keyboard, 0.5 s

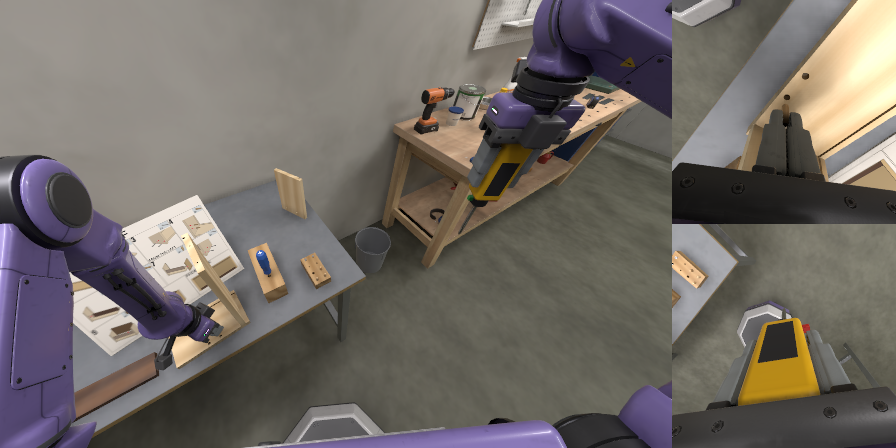R 261 241 324, 0 100 1, 100 0 -5, 46. L -339 696 232, 10 98 18, -89 0 46, 6. Base. Camera 761, 0 74 67, 100 0 0

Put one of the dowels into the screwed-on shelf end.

R> x10 L> f1 s1 x6
